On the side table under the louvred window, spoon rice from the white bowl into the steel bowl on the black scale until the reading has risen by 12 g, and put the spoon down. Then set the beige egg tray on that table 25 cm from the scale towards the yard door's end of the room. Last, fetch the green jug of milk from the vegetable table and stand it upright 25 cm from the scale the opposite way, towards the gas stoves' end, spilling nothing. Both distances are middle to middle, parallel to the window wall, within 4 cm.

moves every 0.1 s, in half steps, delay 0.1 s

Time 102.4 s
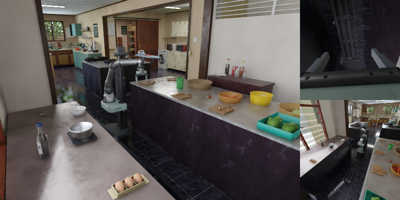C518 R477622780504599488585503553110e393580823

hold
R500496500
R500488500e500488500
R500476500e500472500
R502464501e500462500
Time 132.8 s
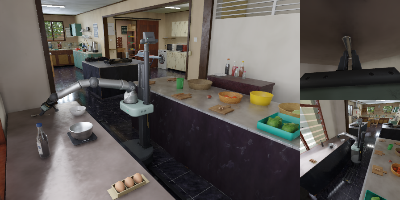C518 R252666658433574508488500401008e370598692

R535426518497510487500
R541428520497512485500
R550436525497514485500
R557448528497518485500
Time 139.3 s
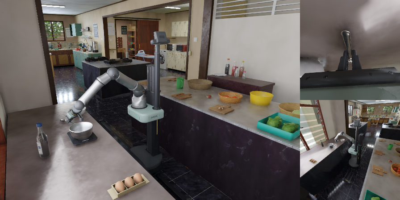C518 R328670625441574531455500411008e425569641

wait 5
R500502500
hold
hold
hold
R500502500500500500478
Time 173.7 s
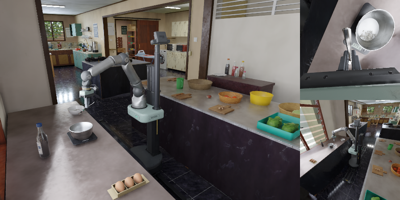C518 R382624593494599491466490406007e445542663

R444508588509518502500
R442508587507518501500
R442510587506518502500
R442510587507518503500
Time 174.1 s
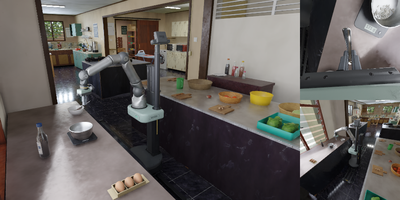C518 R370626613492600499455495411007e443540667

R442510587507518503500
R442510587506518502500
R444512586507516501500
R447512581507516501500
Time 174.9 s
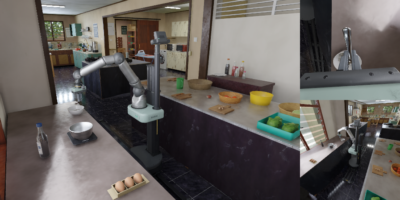C518 R347631650491599510434502425007e433543672

R470516553504510495500
R476514542503508497500
R483510527503504500500
R489504517502502501500
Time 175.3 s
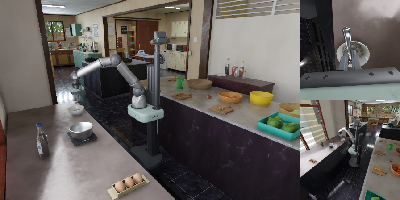C518 R340635662496599514429507430007e426546673

R495502509
hold
hold
hold
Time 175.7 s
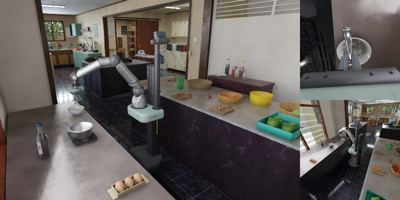C518 R339636665495599515428507431007e425547673

R503500500499498494500
R507502498499496489500
R510506498497490485500
R513506500495486478500
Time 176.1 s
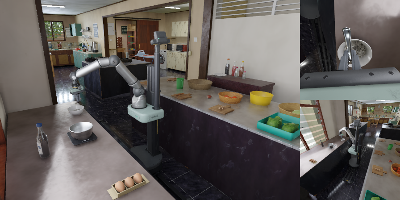C518 R340636664500599514430510429007e424547673

R516508500494484472500
R516512500494482469500
R516512500495482471500
R513512500494482472500
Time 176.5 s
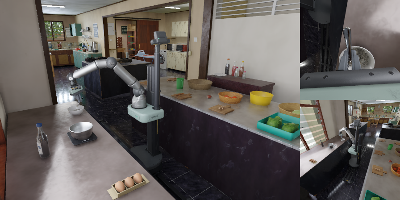C518 R343638664520597511443520420007e417552675

R510514498496482473500
R507516501499484476500
R503518500504484483500
R497518503506484489500
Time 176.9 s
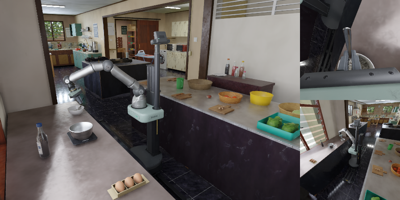C518 R345642664536592512459528413007e409559675

R497520503508484493500
R496522505509486495500
R495522503513486497500
R493520502514488499500
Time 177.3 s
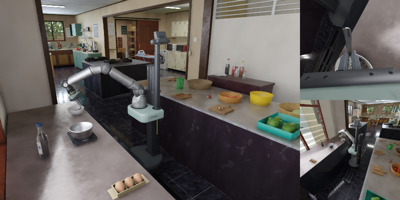C518 R344646665539589522471535411007e405564673

R492518501514490501500
R490518500516492505500e501518470
R488514498517494508500e505516468
R488514496515496510500
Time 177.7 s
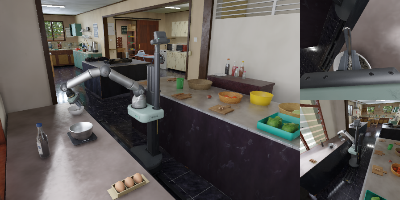C518 R342650665536586535476545414007e404569667

R485512496514498511500
R485512496510502513500
R484510495507504513500
R484510495505506517500
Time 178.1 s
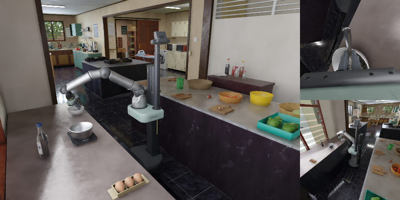C518 R339653664528586544472551418007e405571663

R485508493502510520500
R487504494498512522500
R489504494493516525500
R491504492489518527500
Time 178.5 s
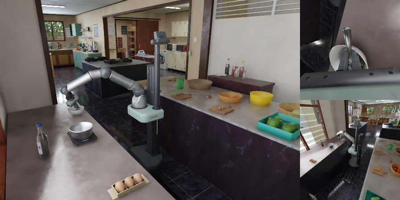C518 R336655663518589542458546422007e406571661

R491502492487518526500
R491500495489518527500
R494498495487516528500
R495498496487516528500
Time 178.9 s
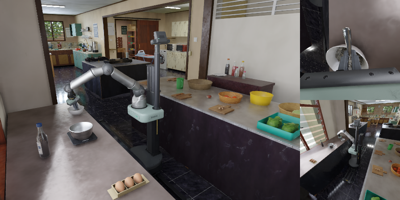C518 R334655662504595532440528425007e411564662

R497498497487516528500
R497496497487516528500
R498496499493512528500
R502500501501508527500
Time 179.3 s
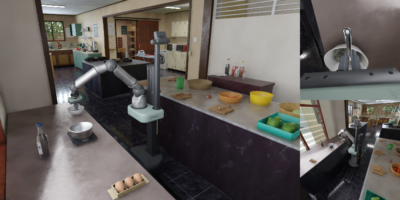C518 R333654661487596524427507432007e418556664

R505502504513506526500
R506502505520504524500e541508446
R509500502525500523500
R512496502526500521500
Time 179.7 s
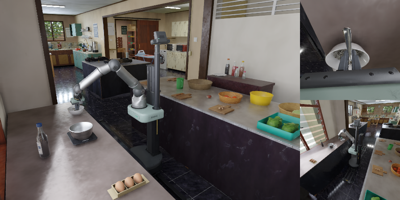C518 R334655662470589535424500435007e427555657

R510494503525500523500
R509494502525500523500
R510492500525500520500
R507492501522500518500
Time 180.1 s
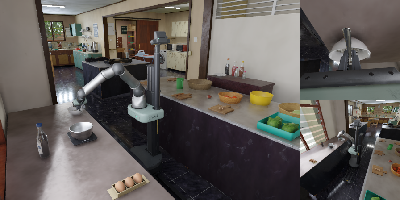C518 R336654662456574550424500435007e436560643

R505494504514500514500
R502496501510500510500
hold
R500500500
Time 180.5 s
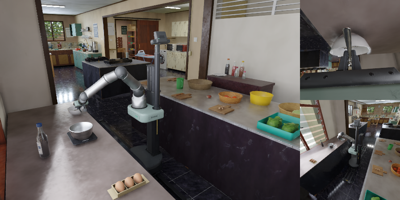C518 R337653662450564558424499434007e443566634

hold
hold
hold
hold
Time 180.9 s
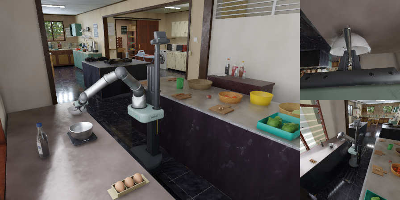C518 R337653663450564558424500435007e443566634

R504498495
R508494491501498498500
R515490481500496497500
R521486474497494497500
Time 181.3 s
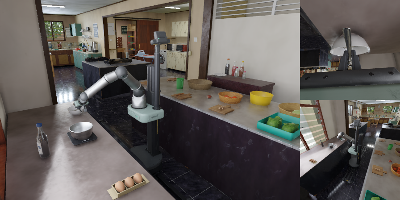C518 R338652661450565557425500434007e444565634

R530480463497490497500
R535478454497488497500
R541478446497488497500e543478507
R545480441500486497500
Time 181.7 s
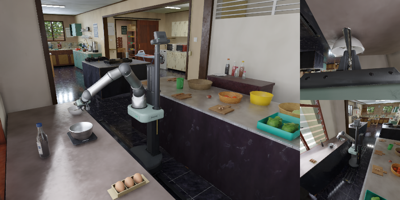C518 R345647652447567551430500428007e450560636

R547484435500484497500
R548488434498484499500
R551492431498484499500
R553496427500482497500
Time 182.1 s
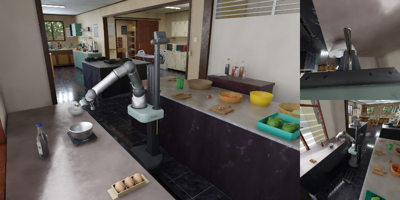C518 R356644637442568544440500420007e461556637

R553498427500482497500e543496501
R553500427500482500500
R552500426500482500500
R551498428498482499500
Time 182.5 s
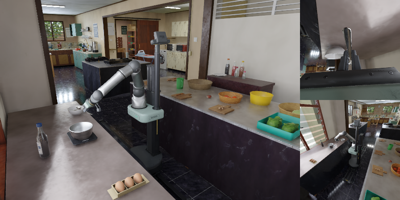C518 R367644621437569536451501413007e470555638

R549498429498482499500
R551498428500480500500
R551498428500480500500
R549498429498482499500e528504497
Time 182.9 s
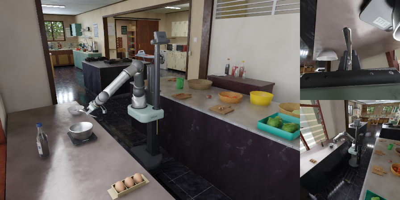C518 R378643605433569526465500406007e476554638

R548498428498482499500
R548498428500482500500
R547498430500482500500
R548498431500482497500
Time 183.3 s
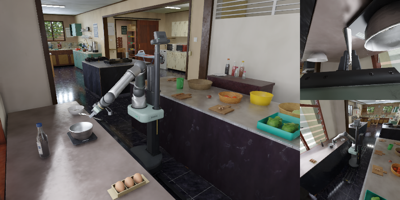C518 R389643589430570516478500403007e482555637

R543496434499482494500
R537496438499484492500
R530496447499486486500
R524496455499488482500e476496501
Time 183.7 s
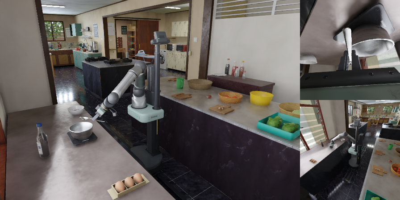C518 R398642574433574507490501400007e482556637

R515492463499490476500
R510492469498492470500
R502490476498494468500
R499490476498496468500
